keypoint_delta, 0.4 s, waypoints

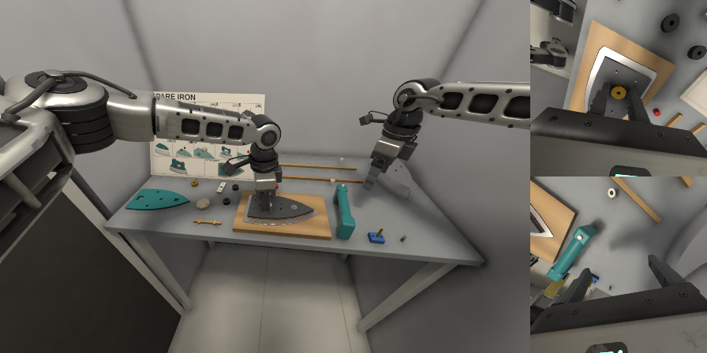R 308 300 386, -1 100 0, 72 0 70, 99. L -4 364 353, 0 100 -1, -11 1 99, 32. Base. Camera 412, 0 61 79, 100 0 0

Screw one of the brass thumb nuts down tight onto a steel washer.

R500500500 L500500500521500484480500516
